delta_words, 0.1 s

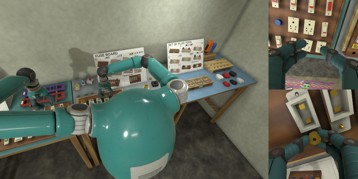R -164 798 685, 0 100 1, -100 0 -3, 12, tips 0 -15 144, 12 16 146, -12 13 146. L -477 683 492, 0 100 0, 90 0 43, 25, tips 0 22 145, 12 -21 146, -12 -21 146. Base. Camera 856, 4 72 69, 100 -6 0

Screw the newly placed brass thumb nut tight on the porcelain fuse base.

R left 1 cw 10 close 12t500531482i500474488m500476488 L right 0 open 1t500500500i500500500m500500500 B500500500
